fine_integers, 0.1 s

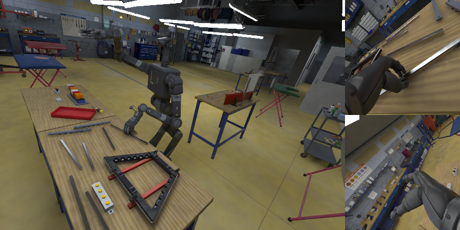R 553 -244 1531, 87 47 -11, 47 -88 -1, 96, tips 15 -12 123, 21 106 124, 4 106 125, -13 107 122, -28 104 102. L 376 205 873, 11 5 -99, -91 -39 -12, 20, tips 15 -31 125, 22 -67 126, 5 -65 126, -10 -40 66, -21 -39 60. Base. Camera 786 1231 1587, -56 -71 -43, -82 56 15
55320,-24389,153073,-20616,-5080,-18340,9600,1493,-1203,12306,2112,10564,12424,394,10632,12533,-1255,10667,12163,-2816,10435,10223,37590,20519,87339,-25368,16698,-1000,2024,1498,-3066,12489,2249,-6677,12591,470,-6503,12568,-977,-4016,6638,-2143,-3917,5956,0,0,0

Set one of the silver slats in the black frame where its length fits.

55324,-24388,153071,-20618,-5092,-18347,9600,1492,-1201,12307,2112,10562,12425,393,10631,12533,-1256,10666,12164,-2816,10434,10224,37582,20520,87336,-25368,16699,-997,1248,1599,-3708,12389,2252,-6567,12586,371,-6109,12471,-1030,-4019,6638,-2079,-3916,5975,0,0,0
